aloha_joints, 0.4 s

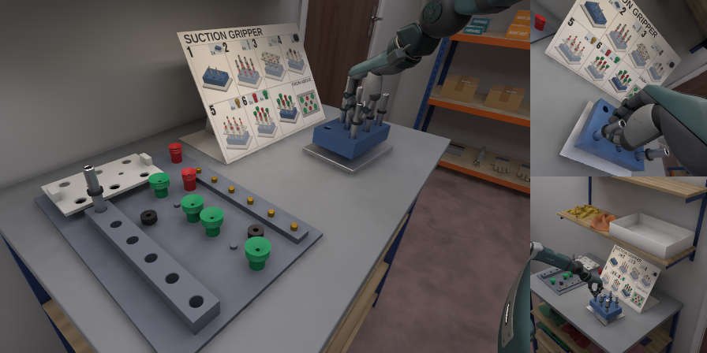R joints 14 0 123 18 -2, 523 -103 132, 1 -2 -100, 98 -22 2, 8, tips 14 34 124, 24 57 125, 6 56 125. Torso joints 480. Base. Camera 224 507 365, 57 -62 -54, -71 -70 5
[0.249, 0.008, 2.146, 0.323, -0.033, 0.08, 0.014, 0.034, 0.124, 0.024, 0.057, 0.125, 0.006, 0.056, 0.125, 0.480, 0.000, 0.000, 0.000]

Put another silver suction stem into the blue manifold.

[0.248, 0.008, 2.146, 0.323, -0.032, 0.27, 0.014, 0.022, 0.124, 0.025, 0.070, 0.125, 0.006, 0.070, 0.125, 0.480, 0.000, 0.000, 0.000]
